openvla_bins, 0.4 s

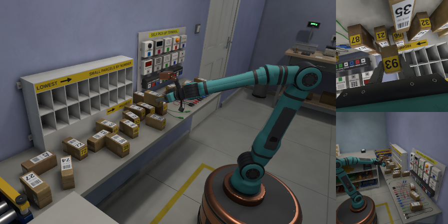R -44 -76 1376, -77 15 62, -55 34 -76, 43. Base. Camera 728, 9 -89 -46

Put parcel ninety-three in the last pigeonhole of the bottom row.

87 122 135 128 128 128 91 128 128 128
